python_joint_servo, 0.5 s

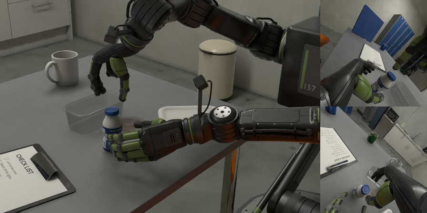R joints 118 19 -113 48 82 -108 100, 609 -299 147, -1 2 -100, 11 -99 -2, 50, tips 15 15 124, 23 80 125, 6 79 125, -10 40 66, -21 39 59. L joints 91 -2 -100 65 -159 17 -24, 611 -249 64, 5 -95 -30, -100 -6 0, 72, tips 15 -3 124, 21 -90 125, 4 -91 125, -12 -92 122, -28 -93 108. Torso joints 127. Camera 1236 392 562, -68 -59 -44, -66 75 2
right.servo_j([2.062, 0.334, -1.973, 0.830, 1.439, -1.889, 1.751])
right.gripper.move(0.050)
right.move_thumb(0.015, 0.015, 0.124)
right.move_index(0.023, 0.080, 0.125)
right.move_middle(0.006, 0.079, 0.125)
right.move_ring(-0.010, 0.040, 0.066)
right.move_little(-0.021, 0.039, 0.059)
left.servo_j([1.580, -0.026, -1.752, 1.126, -2.769, 0.303, -0.415])
left.gripper.move(0.072)
left.move_thumb(0.015, -0.003, 0.124)
left.move_index(0.021, -0.090, 0.125)
left.move_middle(0.004, -0.091, 0.125)
left.move_ring(-0.012, -0.092, 0.122)
left.move_little(-0.028, -0.093, 0.108)
torso.move(0.127)

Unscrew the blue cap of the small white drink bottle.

right.servo_j([2.078, 0.326, -2.008, 0.825, 1.471, -1.877, 1.747])
right.move_ring(-0.010, 0.040, 0.067)
left.servo_j([1.421, -0.204, -1.559, 0.879, -2.751, 0.262, -0.654])
left.gripper.move(0.054)
left.move_thumb(0.015, -0.013, 0.124)
left.move_index(0.021, -0.080, 0.125)
left.move_middle(0.004, -0.081, 0.125)
left.move_ring(-0.012, -0.082, 0.122)
left.move_little(-0.027, -0.085, 0.109)
torso.move(0.126)
